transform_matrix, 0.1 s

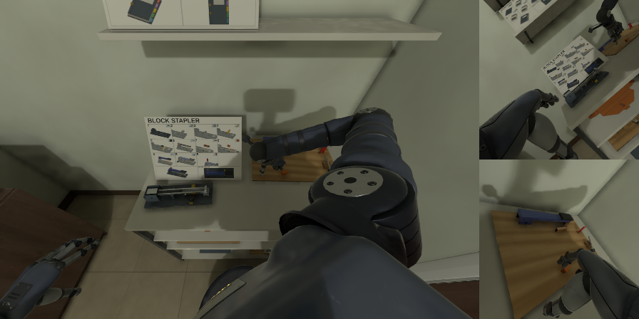R 364 -454 871, 3 0 -100, -8 -100 0, 82, tips 14 -1 125, 23 95 126, 7 96 125, -10 41 66, -21 39 60. L 424 225 957, 28 -32 -91, -58 69 -43, 96, tips 15 12 123, 21 -106 124, 4 -106 125, -13 -107 122, -28 -104 102. Base. Head -41 49. Camera 109 -50 1468, 49 -42 -76, -65 -76 0
right matrix: 0.996 -0.083 0.031 0.364 -0.083 -0.997 0.002 -0.454 0.031 -0.005 -1.000 0.871; gripper: 0.082; thumb: 0.014 -0.001 0.125; index: 0.023 0.095 0.126; middle: 0.007 0.096 0.125; ring: -0.010 0.041 0.066; little: -0.021 0.039 0.060
left matrix: -0.767 -0.580 0.275 0.424 -0.642 0.695 -0.324 0.225 -0.003 -0.425 -0.905 0.957; gripper: 0.096; thumb: 0.015 0.012 0.123; index: 0.021 -0.106 0.124; middle: 0.004 -0.106 0.125; ring: -0.013 -0.107 0.122; little: -0.028 -0.104 0.102
base: 0.000 0.000 0.000
head: -0.707 0.862

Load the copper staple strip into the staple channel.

right matrix: 0.979 -0.204 0.019 0.368 -0.204 -0.979 -0.002 -0.507 0.019 -0.002 -1.000 0.871; thumb: 0.015 -0.001 0.125; index: 0.023 0.096 0.126; ring: -0.010 0.041 0.065
